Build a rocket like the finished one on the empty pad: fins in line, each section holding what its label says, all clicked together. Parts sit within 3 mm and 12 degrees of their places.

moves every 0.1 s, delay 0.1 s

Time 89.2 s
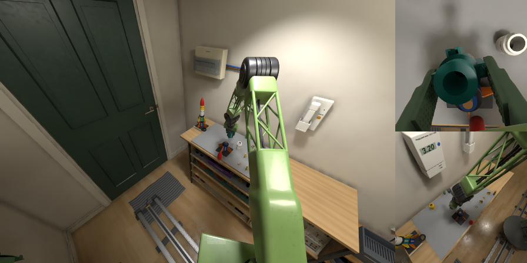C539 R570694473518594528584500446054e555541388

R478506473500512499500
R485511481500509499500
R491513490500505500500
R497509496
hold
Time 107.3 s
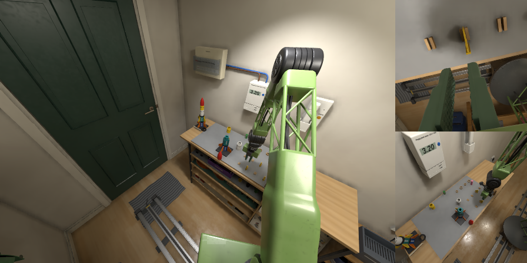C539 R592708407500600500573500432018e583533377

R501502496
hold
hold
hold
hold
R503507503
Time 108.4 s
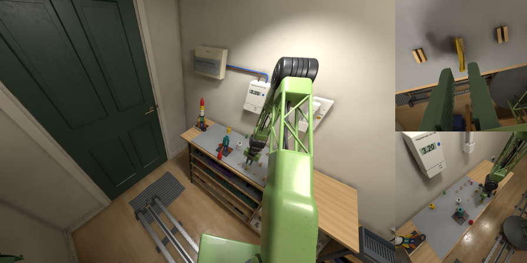C539 R596717407500600500573500432018e589543384

R501522501
R500515501
R499508500
hold
R500500500
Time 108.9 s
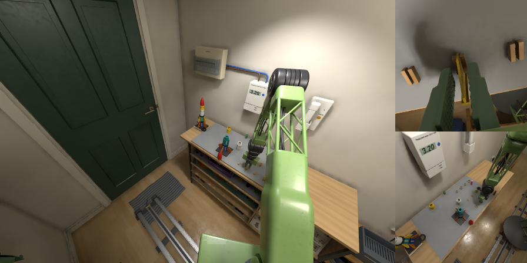C539 R597730409500600500573500432018e591553389

hold
R500500500500500500482
hold
hold
hold
hold
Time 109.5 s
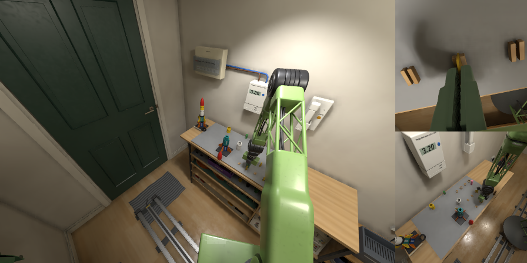C539 R597730409500600500573500432003e591553390

hold
hold
hold
R500493500
R500484501
R500473500
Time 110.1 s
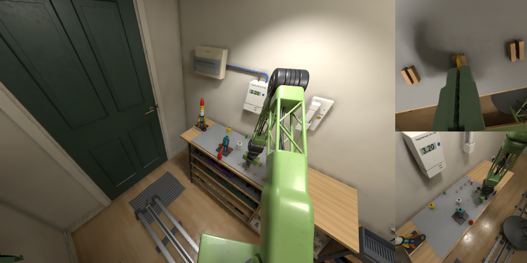C539 R597729409500600500573500432001e591552389

R500466500
R499460501500502500500
R497458504500505500500
R491463513499513500500
R485471522499522500500
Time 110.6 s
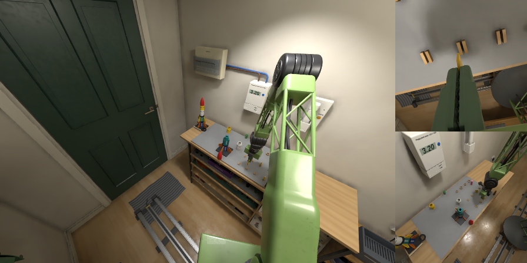C539 R597713410500600501571500430001e587536379

R481478528500528500500
R480482530500530500500
R480485531500531500500
R479488532500532500500
R479489532501532500500
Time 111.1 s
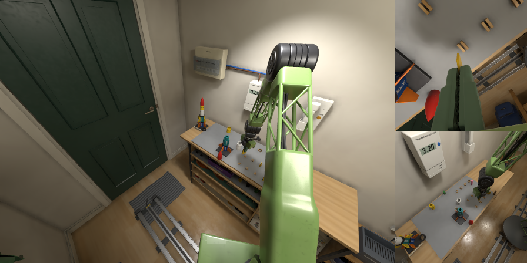C539 R587698424500600499527499404001e576530377

R478489532501532500500
R479490532500532500500
R479491531500531500500
R480491530501530500500
R481492528501529500500
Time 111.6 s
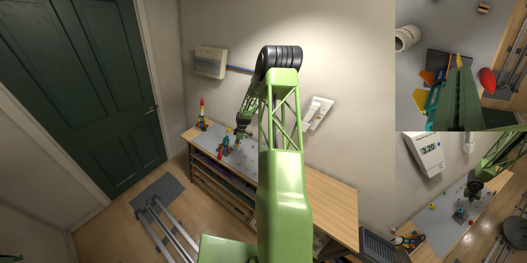C539 R576692442500600499468499405001e567532380

R484495523500523500500
R489499517500517500500
R492502511501512500500
R495503508501508500500
R497502505
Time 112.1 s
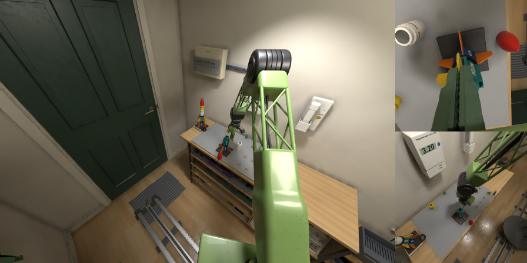C539 R568690453500600500434500425001e561535383

R500501501500501501500
R500500499
hold
hold
R500502500
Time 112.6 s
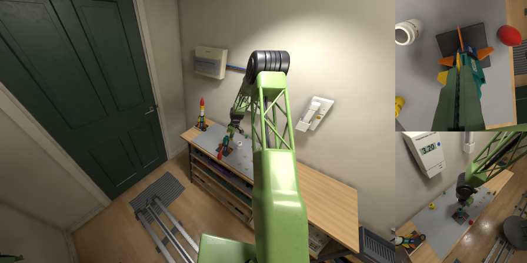C539 R567691454499600500432500427001e561536384

R501505500
R500506500
R500506500
R500506499
R500506500
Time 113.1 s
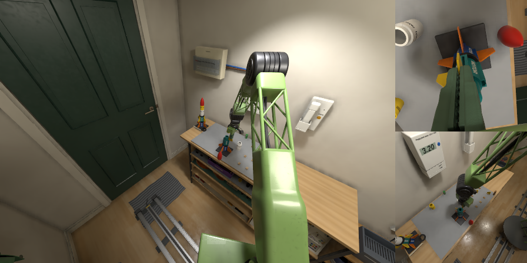C539 R567693454500600500432500427001e561537385

R500506500
R500506500
R500506500
R500505500
R500505500
